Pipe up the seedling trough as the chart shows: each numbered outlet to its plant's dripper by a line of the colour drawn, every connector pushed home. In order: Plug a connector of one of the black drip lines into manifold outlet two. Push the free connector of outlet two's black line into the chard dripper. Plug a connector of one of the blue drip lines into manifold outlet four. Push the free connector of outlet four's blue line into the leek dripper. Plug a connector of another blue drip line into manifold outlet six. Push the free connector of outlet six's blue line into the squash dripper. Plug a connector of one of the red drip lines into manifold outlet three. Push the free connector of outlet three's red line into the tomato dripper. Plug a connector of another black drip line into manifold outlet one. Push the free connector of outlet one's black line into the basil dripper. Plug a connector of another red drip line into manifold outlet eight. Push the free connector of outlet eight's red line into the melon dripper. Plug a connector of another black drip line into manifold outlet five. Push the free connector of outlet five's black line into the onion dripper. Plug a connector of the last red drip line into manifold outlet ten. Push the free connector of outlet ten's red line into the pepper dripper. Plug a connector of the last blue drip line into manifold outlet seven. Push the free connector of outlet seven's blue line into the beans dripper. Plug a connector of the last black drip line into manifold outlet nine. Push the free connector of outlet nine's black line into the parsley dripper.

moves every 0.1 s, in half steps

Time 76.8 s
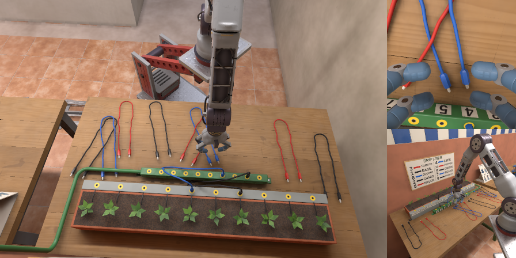C561 R520719351500600500600500505040t519472631i518528631m482528631r482472630e523577404

R465484505500572500500
R466486502500574500500
R470488501500574500500
R472490495500574500500
R472490491500576500500
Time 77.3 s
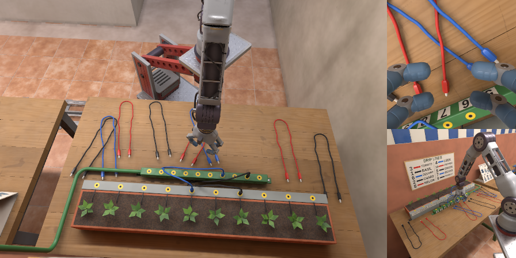C561 R512716351500600500582500443040t519472631i518528631m482528631r482472630e518576406

R470492487500576500500
R471492485500574500500
R470496483500574500500
R468496479500574500500
R467498476500572500500
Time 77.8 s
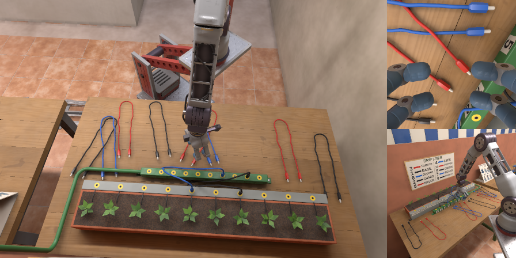C561 R504715347500600500530500404040t519472631i518528631m482528631r482472630e514577406

R465498472500568500500
R462502469500566500500
R459502464500560500500
R456504461500546500500
R453506460500530500500
